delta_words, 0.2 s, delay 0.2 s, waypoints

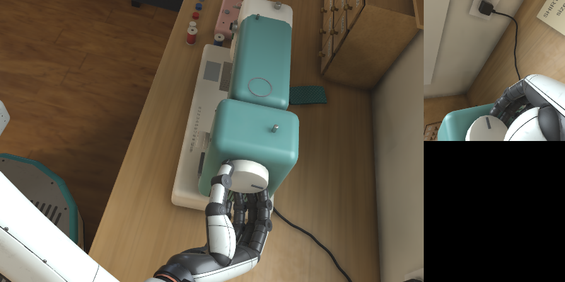R 142 572 270, 21 -8 97, 70 71 -9, 79, tips 22 15 177, 30 116 178, 5 115 179, -17 108 173, -39 111 155. Camera 797, 13 84 52, 99 -15 0

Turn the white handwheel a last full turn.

R left 1 up 2 tipnear 8 ccw 1 tipright 35 close 16t500502500i500496500m500498500r500500500l500500500
